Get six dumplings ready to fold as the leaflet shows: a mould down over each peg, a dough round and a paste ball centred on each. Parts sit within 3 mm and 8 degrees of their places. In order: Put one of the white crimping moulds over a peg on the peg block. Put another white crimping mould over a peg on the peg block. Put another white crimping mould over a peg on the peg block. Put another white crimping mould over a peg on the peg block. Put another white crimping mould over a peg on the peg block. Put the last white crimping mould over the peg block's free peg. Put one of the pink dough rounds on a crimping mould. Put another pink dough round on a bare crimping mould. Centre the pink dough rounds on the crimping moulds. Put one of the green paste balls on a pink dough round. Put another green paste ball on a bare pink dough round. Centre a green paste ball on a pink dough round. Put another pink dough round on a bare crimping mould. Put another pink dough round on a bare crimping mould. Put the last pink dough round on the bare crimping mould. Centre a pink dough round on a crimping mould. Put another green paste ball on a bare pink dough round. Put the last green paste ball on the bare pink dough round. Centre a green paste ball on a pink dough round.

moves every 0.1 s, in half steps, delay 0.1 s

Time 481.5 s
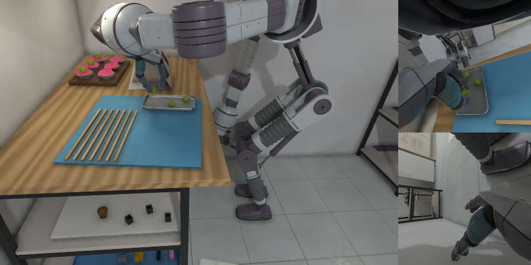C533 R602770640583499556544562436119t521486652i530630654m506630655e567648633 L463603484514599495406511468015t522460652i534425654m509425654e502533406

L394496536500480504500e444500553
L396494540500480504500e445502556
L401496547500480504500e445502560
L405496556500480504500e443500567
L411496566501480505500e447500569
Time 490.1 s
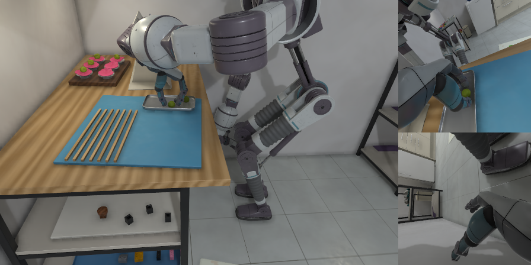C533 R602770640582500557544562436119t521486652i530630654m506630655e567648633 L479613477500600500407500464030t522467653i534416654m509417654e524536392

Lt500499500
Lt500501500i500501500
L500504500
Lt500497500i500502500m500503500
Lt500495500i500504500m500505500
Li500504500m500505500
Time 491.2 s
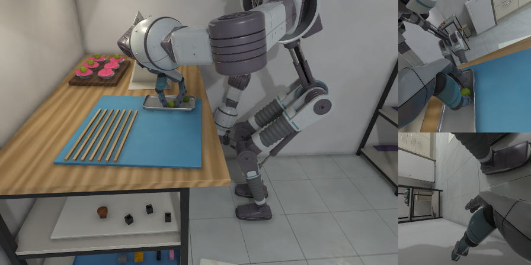C533 R602770640582500557545562436119t521486652i530630654m506630655e567648633 L479615477500600500407499464020t522462653i534421654m509422655e523536392

L491472504500476500500
L474460513500466500500t500498500e506484497
L448460526502462501500e487484506
L421472537502462501500i500501500m500501500e464490518
L405484545500462500500e447496527
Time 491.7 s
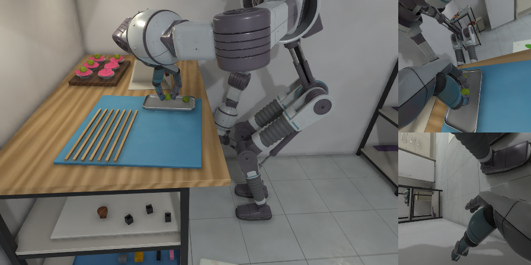C533 R602770640582500557544562436119t521486652i530630654m506630655e567648633 L474607480500600500418500443018t522460653i534421655m509422655e524534392

L400488549500460500500t500498499m500502499e445500531
L400488549502460501500i500502499e447498532
L402488550503462502500e449494533
L405490554501462503500e451496534
L408490560501460503500e448498539
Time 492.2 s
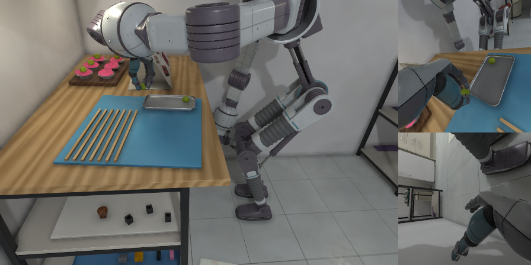C533 R602770640582500557544562436119t521486652i530630654m506630655e567648633 L448604492501600500443501418016t522460652i534423654m509423654e509533400

L411490566501460503500e449496540
L415492571501460503500e451494541
L423492578501464503500e452494544
L431494585501472503500e448496551
L436496590502482504500e443494559
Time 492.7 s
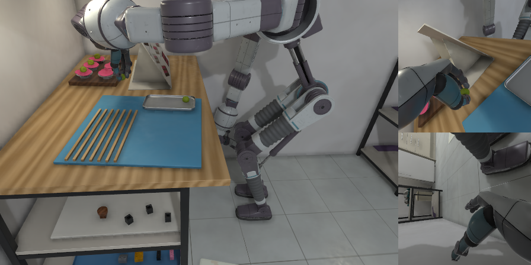C533 R602770640583499556544562436119t521486652i530630654m506630655e567648633 L424601510501600499476500403016t522459652i534423654m509423654e494531412

L444498597
L451498601501498503500
L457500602e439498582
L461502604t500499500e446496582
Re498500499 L464500606e448500586
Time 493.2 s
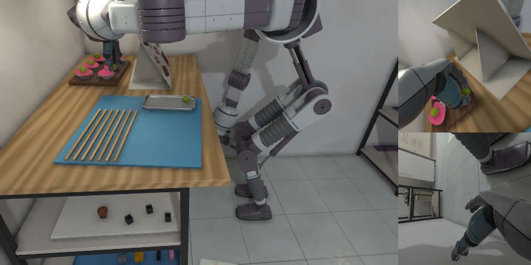C533 R602770640582500557544562436119t521486652i530630654m506630655e567648633 L411600533501600500484500401016t522459652i534423654m509423654e478531431

L467502606e452504588
L468504599e457504586
L472506585e465508577
Re500500500 L480514562e476510558
L488518537
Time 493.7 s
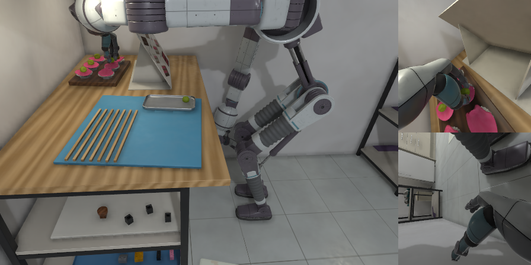C533 R602770640582500557544562436119t521486652i530630654m506630655e567648633 L400601561501600500484500401015t522459653i534423654m509423654e465532454

L494514515
L499510502
hold
hold
hold
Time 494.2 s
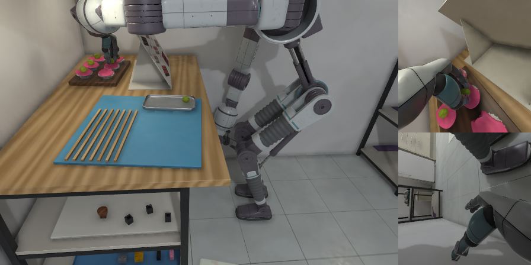C533 R602770640582499557545562436119t521486652i530630654m506630655e567648633 L398604566500600500484500401015t522459653i534423654m509424654e463534458

L503510502
L503518502
L502518501
L499510502
Lt500501500i500498500m500499500
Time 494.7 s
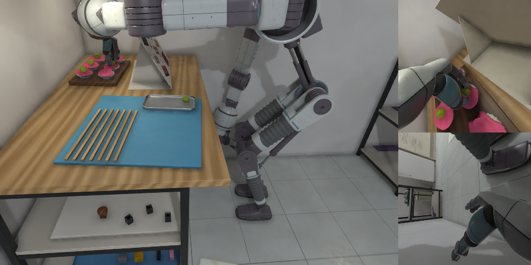C533 R602770640582499557545562436119t521486652i530630654m506630655e567648633 L399607566500600500484500401015t522459653i534423654m509424654e463535458

Lt500505501i500495501m500495501
Lt499508501i500494501m500493501
Li500495501
Li500496500m500497500
Lt500502500
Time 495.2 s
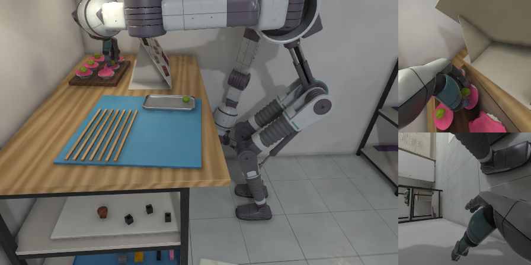C533 R602770640582499557545562436119t521486652i530630654m506630655e567648633 L399607566500600500484500401027t521466653i534418655m509418655e463535459

hold
L500498500
L500490500
L501478498
L505460487i500501500e504476486
Re500500500 L510450471501498498500e511470469
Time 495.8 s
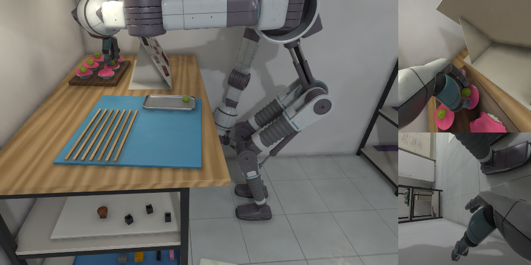C533 R602770640582499557545562436119t521486652i530630654m506630655e567648633 L399605566500600500484500401031t521467653i534415654m509416655e463535458

L518456441502496497500e524476442
L523472412504496498500e534488420
L528490396502496497500e546496409
Re502500501 L529498394502498497500e548502412
L529498397502498497500e551504416
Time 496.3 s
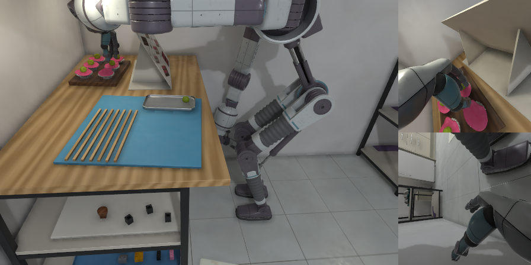C533 R602770640582499557545562436119t521486652i530630654m506630655e567648632 L404596549501600502487502401031t521467653i534416654m509416655e471529442

L531504398503496495500e553508420
L533500399e556504424
L537502399502496497500e558504427
L546504404502496497500e566504425
L555504409502496497500e569504429
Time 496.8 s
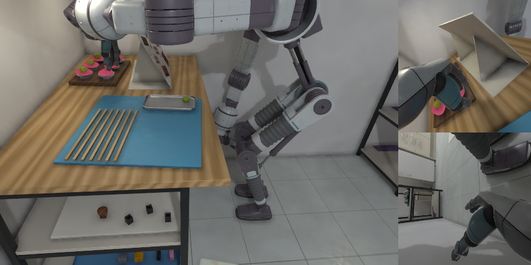C533 R602770640582499557545562436119t521486652i530630654m506630655e567648633 L412596525503600504489504401031t521467653i534416654m509416655e487531420

L567508416501498494500e575506430
Re502500504 L573506425501498494500e577506434
L580508433502496497500e584506435
L587512441502496497500e585506440
L594512453502496497500e586506446
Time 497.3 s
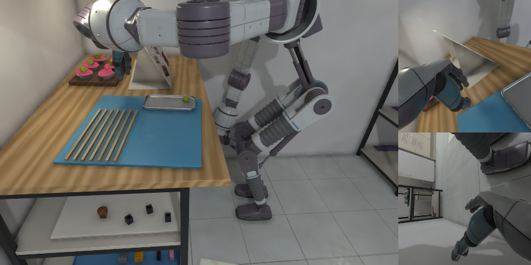C533 R602770640582499557545562436119t521486652i530630654m506630655e567648632 L431598501505600507493507400031t521467653i534416654m509416655e508532401

Re501500503 L598512462503496495500e586504450
L600512470e589504454
L602512475502498497500e587506460
L602514480503496495500e586508467
L602514480e590504468
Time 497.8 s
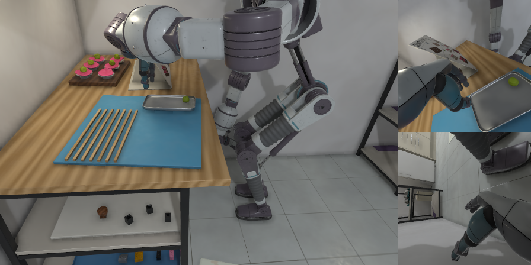C533 R602770640582500557545562436119t521486652i530630654m506630655e567648633 L458601492507599509496509400031t521467653i534416654m509416655e532533388

L602514480502498497500
L599516481502498497500
L583514483502496497500
L564514489502498497500
L538514494
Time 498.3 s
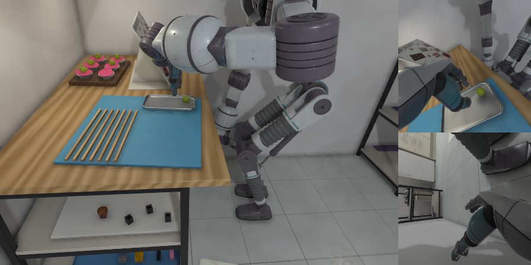C533 R602770640582499557545562436119t521486652i530630654m506630655e567648633 L482604488509599511500511401031t521467653i534416654m509416655e557534381

L515512497
L503508499
hold
L500500500
hold
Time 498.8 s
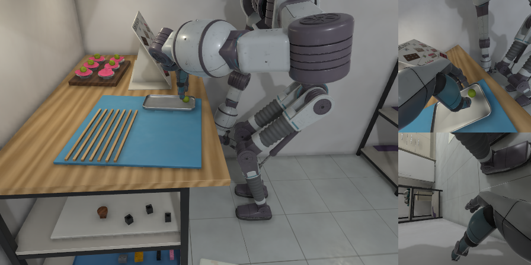C533 R602770640582499557545562436119t521486652i530630654m506630655e567648633 L490607487510599512500512401031t521467653i534416654m509416655e561534381

L502502501
L509512505
L516524512
L515530511
L508530507t500499500i500501500m500501500
L502524504t501497499
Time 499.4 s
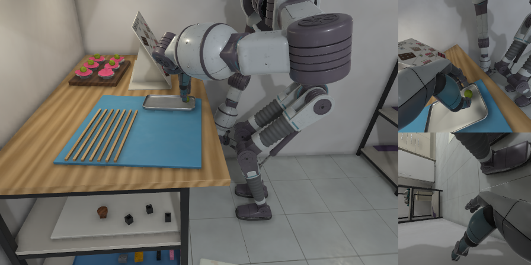C533 R602770640582499557545562436119t521486652i530630654m506630655e567648633 L492610488510599512500512401031t521467653i534416654m509416655e561535381

L502514501t501496499m500502499
L502506501t500499500i500501500m500501500
Lt500502501
hold
Lt500501500i500501500m500501500
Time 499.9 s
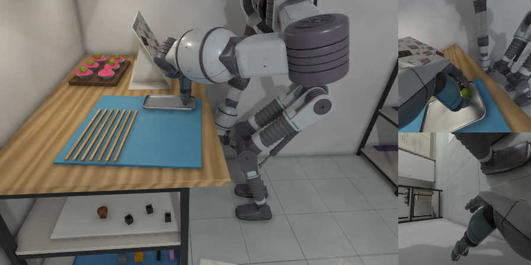C533 R602770640582499557545562436119t521486652i530630654m506630655e567648633 L493614489510599511500511401027t521465653i534418654m509418654e560535381

Lt500497500i500504500m500505500
Lt500496500m500505500
Li500504500m500505500
Lt500496500i500504500
Lt500498500i500501500
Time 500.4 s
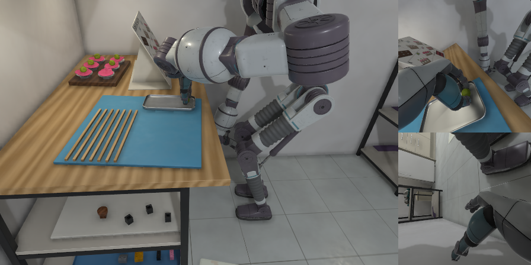C533 R602770640582499557545562436119t521486652i530630654m506630655e567648633 L493614489510599511500511401020t521463653i534422654m509423655e560535381

L500502500t500497499i500501499m500502499
L500496500t500497499m500502499
L500486500i500501500
L500476500
L500472500
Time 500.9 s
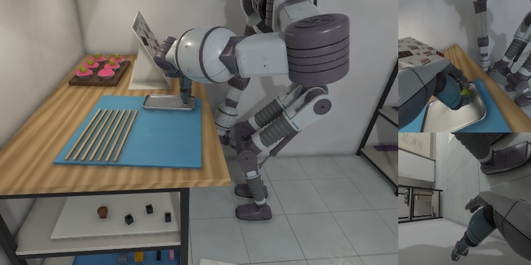C533 R602770640582499557545562436119t521486652i530630654m506630655e567648633 L493613489510599512500512401016t522461653i534423654m509425654e561535381

L500480500
hold
hold
hold
L486492501
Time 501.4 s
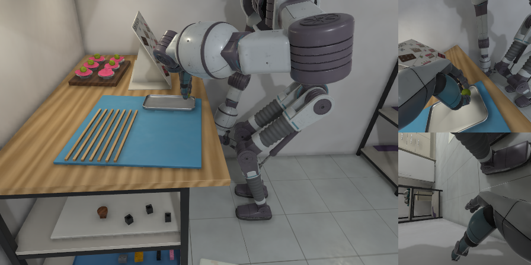C533 R602770640582499557545562436119t521486652i530630654m506630655e567648633 L493609489510599512500512401015t522460653i534424654m509425654e562535381

L466482503
L440482505
L417486508501498498500
L400488509e417496517
L391486509e411490523
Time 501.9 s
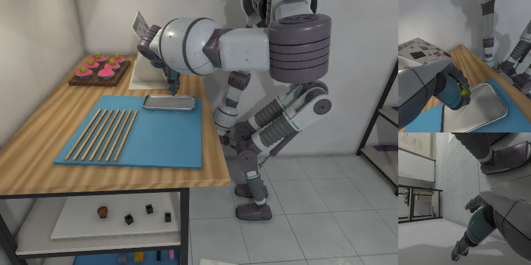C533 R602770640582499557544562436119t521486652i530630654m506630655e567648633 L478605490511599512501512401015t522460653i534424654m509425654e552535382

L387484511499498502500
L389486517
L390488522
L392490530e409494542
L395492541e408490548
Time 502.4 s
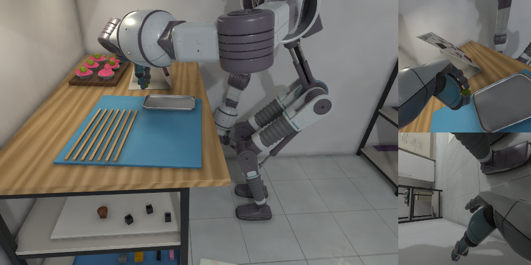C533 R602770640583500556544562436119t521486652i530630654m506630655e567648632 L451602493511599512502512401015t522460653i534424654m509425654e527534390

Re499500497 L400492553499498502500
L406494563
L411494571501498503500
L420498579
L427498587e422500571
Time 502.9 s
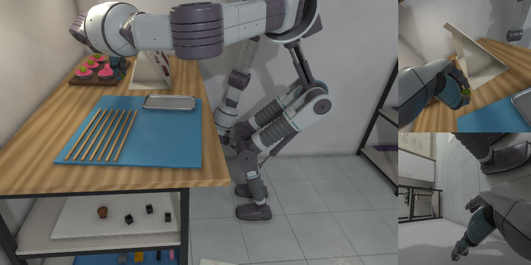C533 R602770640583499556544562436119t521486652i530630654m506630655e567648632 L422600509511599512503512401015t522460653i534424654m509425654e502534406

Re500500500 L433500593499498502500e425496574
L434500594e430498577
L439504590e437504577
L443504583501498503500e443504575
L456512565
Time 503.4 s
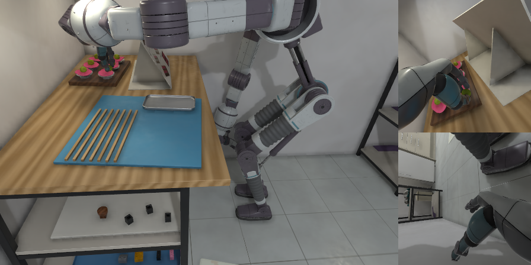C533 R602770640583500556544562436119t521486652i530630654m506630655e567648632 L404600533511599512503512401015t522460653i534424654m509425654e481534426

L470518545
L485516522
L494512506
hold
hold
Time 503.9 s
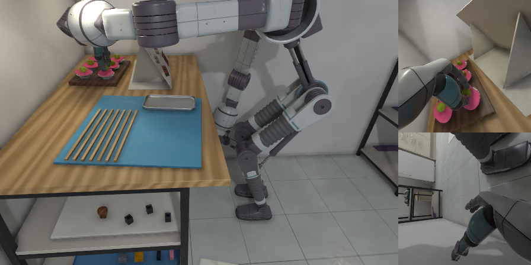C533 R602770640582500557545562436119t521486652i530630654m506630655e567648633 L398603541510599512504512401015t522460653i534424654m509425654e474536437

hold
L501508503
L502514504
L502514504
L499508502
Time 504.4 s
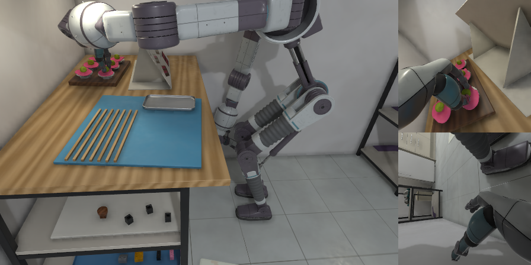C533 R602770640582499557545562436119t521486652i530630654m506630655e567648633 L399605541510599512504512401015t522460653i534424654m509425654e474537437

L500504500t500501500i500498500m500498500
Lt500505500i500495500m500494500
Lt500507501i500493501m500491501
Lt500506501
Li500497500
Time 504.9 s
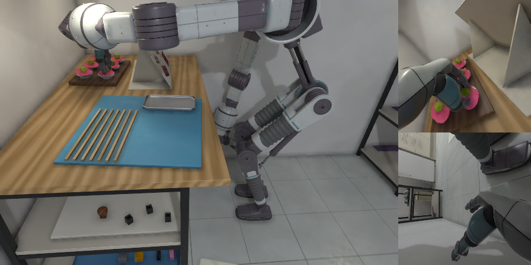C533 R602770640582499557545562436119t521486652i530630654m506630655e567648633 L399606541510599512504512401027t521465653i534418655m509418654e474538437

Lm500499500
Lt500501500
L500498500
L500490500499500502500
L499478502496504502500t500501500i500499500m500499500
